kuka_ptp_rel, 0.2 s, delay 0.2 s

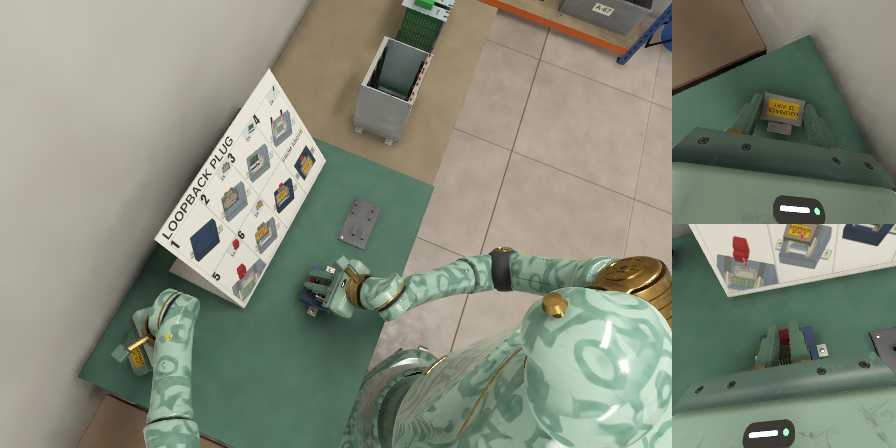R joints 32 7 -65 108 21 -89 -113, 442 80 54, 66 35 -66, 50 -87 4, 15. L joints 65 48 -78 77 72 -106 -30, 536 463 17, 10 57 -82, 99 -16 1, 57. Torso joints 333. Base. Camera 251 279 1075, 24 -29 -93, -61 -79 9

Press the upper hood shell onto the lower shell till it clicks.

R: PTP_REL {A1 -0.01, A2 -0.62, A3 -0.56, A4 -0.53, A5 -0.76, A6 -0.84, A7 0.06}
R: GRIP(9.3)
L: GRIP(47.2)
